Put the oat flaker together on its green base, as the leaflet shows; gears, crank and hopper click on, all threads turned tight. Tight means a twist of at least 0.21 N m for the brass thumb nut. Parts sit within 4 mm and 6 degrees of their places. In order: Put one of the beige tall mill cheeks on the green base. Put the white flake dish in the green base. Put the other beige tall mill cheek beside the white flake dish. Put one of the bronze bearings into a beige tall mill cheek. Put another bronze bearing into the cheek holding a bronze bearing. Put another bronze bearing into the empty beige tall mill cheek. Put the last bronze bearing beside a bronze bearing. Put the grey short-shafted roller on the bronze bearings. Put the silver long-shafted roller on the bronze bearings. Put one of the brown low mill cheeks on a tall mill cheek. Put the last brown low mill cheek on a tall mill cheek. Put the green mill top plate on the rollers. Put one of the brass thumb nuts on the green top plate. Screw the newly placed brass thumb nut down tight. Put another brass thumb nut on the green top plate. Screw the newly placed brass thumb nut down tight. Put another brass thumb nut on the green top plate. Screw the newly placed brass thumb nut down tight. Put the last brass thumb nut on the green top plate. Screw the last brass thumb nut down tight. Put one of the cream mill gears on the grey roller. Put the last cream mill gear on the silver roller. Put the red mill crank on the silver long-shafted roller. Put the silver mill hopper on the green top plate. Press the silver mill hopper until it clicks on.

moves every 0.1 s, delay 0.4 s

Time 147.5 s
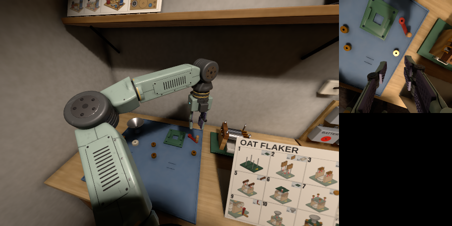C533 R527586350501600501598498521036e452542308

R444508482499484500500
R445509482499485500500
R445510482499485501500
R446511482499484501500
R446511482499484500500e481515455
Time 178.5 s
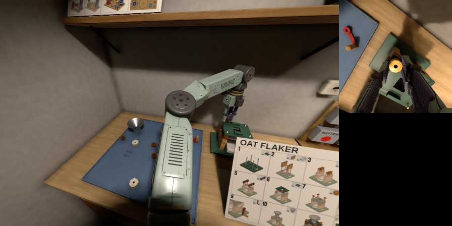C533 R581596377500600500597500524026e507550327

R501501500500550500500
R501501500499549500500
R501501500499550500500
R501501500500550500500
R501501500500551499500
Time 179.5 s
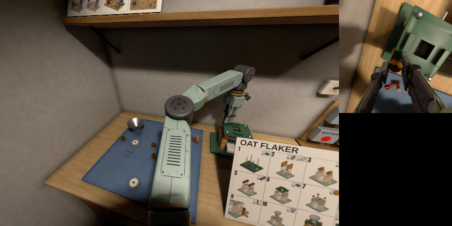C533 R581596378499600500504500400026e508555329

R501501500500549500500
R500501500499550500500
R500501500500550500500
R500501500500550500500
R500501500500550500500
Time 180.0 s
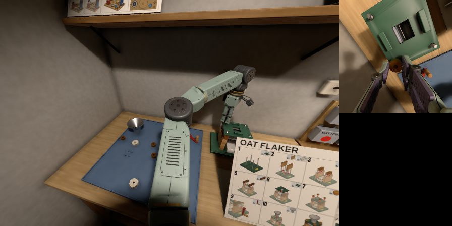C533 R581596378500600501425500434026e507557330

R500501500500548500500
R500501500500547500500
R500502500500545500500
R500502500500531500500
hold
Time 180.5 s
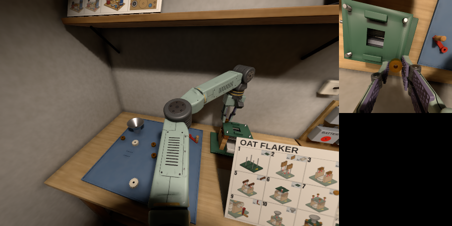C533 R581596378500600501402500518026e507558330

hold
R500501500500500500500
hold
R500500500500499500510
R500501500500485500500
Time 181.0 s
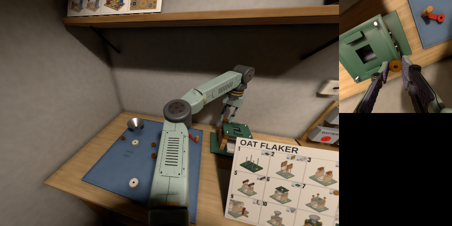C533 R581596378501600501425500566026e507559331

R500501500499467500500
R500500500499453500500
R500500500500446500500
R500500500500443500500
R500499500500443500500
R500499500500442500500
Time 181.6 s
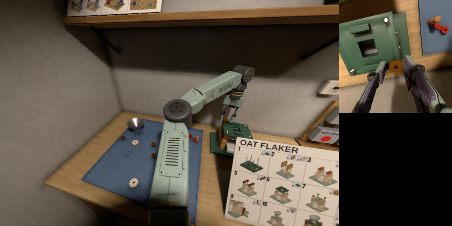C533 R581596377500600500408500539036e507559330

R500500500500443500500
R500500500500443500500
R500499500500443500500
R500499500500442500500
R500500500500442500500
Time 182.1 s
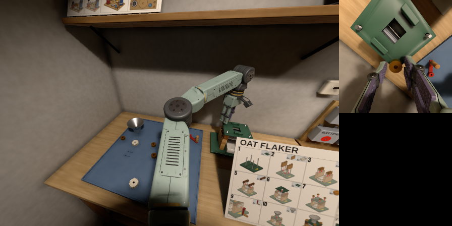C533 R581596377500600500419500441036e507557330

R500500500500442500500
R500500500500443500500
R500500500500443500500
R500500500500442500500
R500500500500443500500
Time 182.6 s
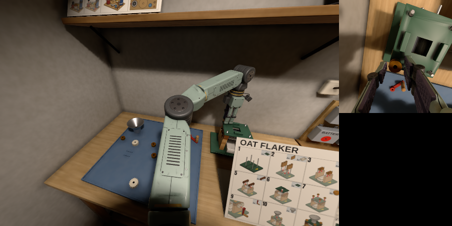C533 R581596377500600500510500400036e507555329

R500500500500443500500
R500500501500443500500
R500499500500441500500
R500500500500443500500
R500500500500444500500
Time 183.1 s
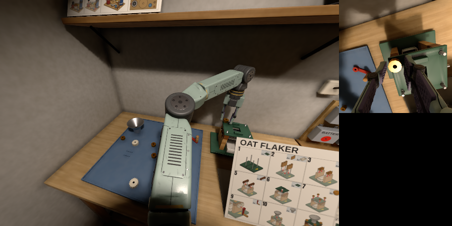C533 R581596377500600500590500457036e507552328

R500500500500447500500
R500500500500452500485
R499500500500482500500
R500500500500520500500
R500500500500545500500
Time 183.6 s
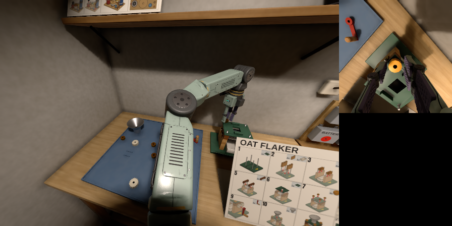C533 R581596378500600500583500556036e508549327

R500500500500555500500
R500500500500557499500
R501500500500557499500
R501500500500557500500
R501500500500558500500
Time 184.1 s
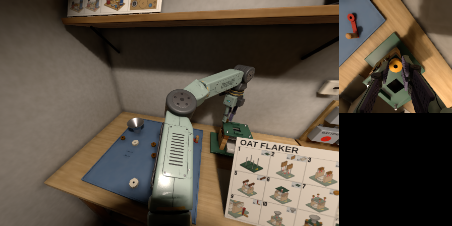C533 R581596377500600500593500536026e507549327

R501500500500558499500
R501500500500557499500
R501500500500559500500
R501500500500559500500
R501500500500557500500
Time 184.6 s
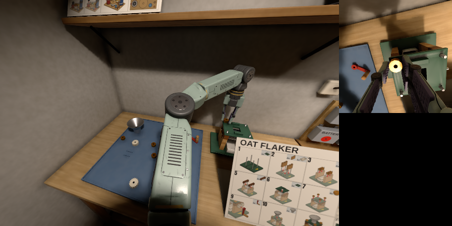C533 R581596377500600500585500447026e507552328

R501500500500557499500
R501500500500557499500
R501500500500558500500
R501500500500558500500
R501500500500557500500
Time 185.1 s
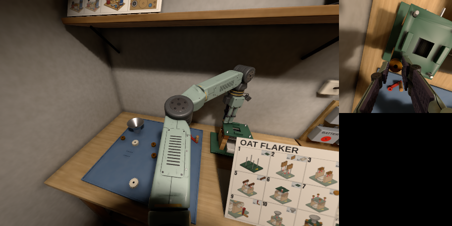C533 R581596378499600500497500400026e507555329

R500500500500559500500
R500500500500557500500
R500500500500558500500
R500500500500557500500
R500500500500554500500
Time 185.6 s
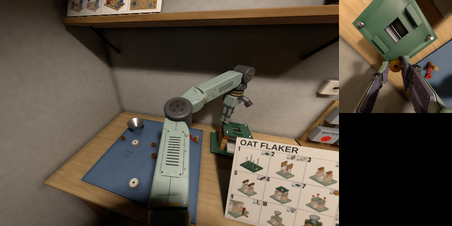C533 R581596378500600500412500453026e507557330

R500500500500549500500
R500500500500532500500
hold
hold
hold
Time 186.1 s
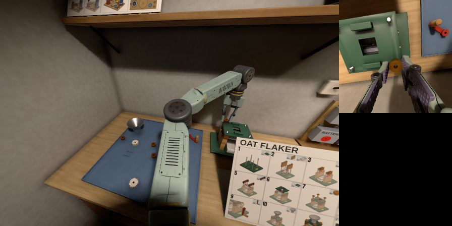C533 R581596378500600500413500550026e507559330

R500500500500482500510
R500500500500462500500
R500500500500450500500
R500500500500445500500
R500499500499443500500
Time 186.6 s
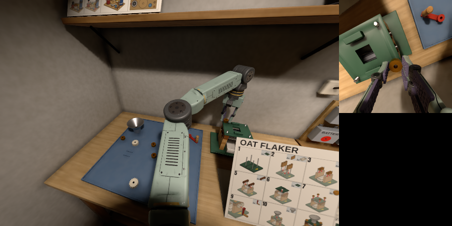C533 R581596378500600500423500564026e507559331

R500499500499442500500
R500499500500442500500
R500500500500443500500
R500500500500442500500
R500500500500443500500
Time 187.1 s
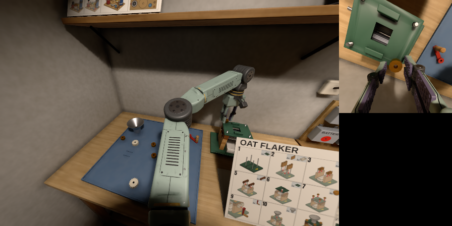C533 R581596378500600500403500475036e507558330

R500499500500442500500
R500499500500443500500
R500500500500442500500
R500500500500442500500
R500500500500442500500
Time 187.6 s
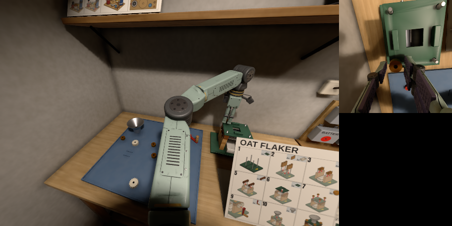C533 R581596378500600500472500404036e507556329

R500500500500442500500
R500500500500443500500
R500500500500443500500
R500500500500443500500
R500500500500443500500
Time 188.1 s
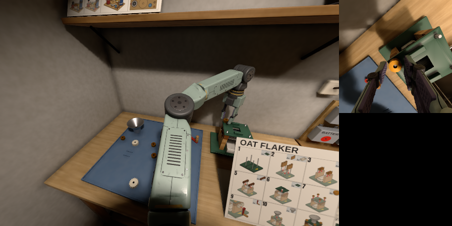C533 R581596378500600500569500428036e507553328

R500500500500443500500
R500499500500443500500
R500500500500448500500
R500500500500458500485
R500500500500490500500
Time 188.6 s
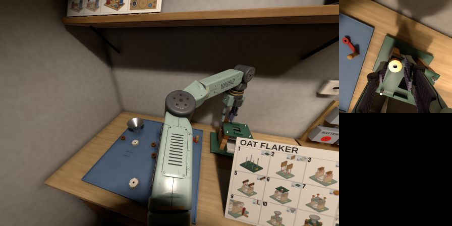C533 R581596378500600500597500523036e507550327

R500500500500525500500
R500500500500547500500
R500500501500555500500
R500500501500557500500
R500500501500558500500
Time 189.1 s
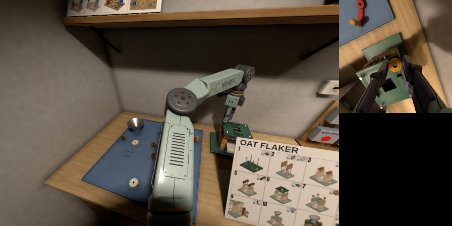C533 R581596377500600500575500566027e508548326

R500500501500557500500
R500500501500558500500
R501501501500558499500
R501501501500558499500
R501501500500558500500
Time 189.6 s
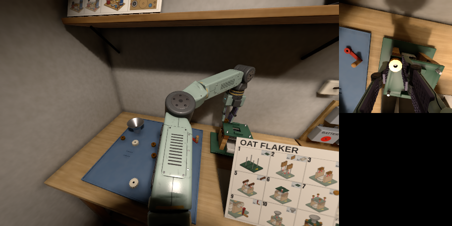C533 R581596377500600500598500481026e507551328

R501500500500556500500
R501500500500542500500
R501500500500529499500
R501500500500522499500
R501500500500519500500
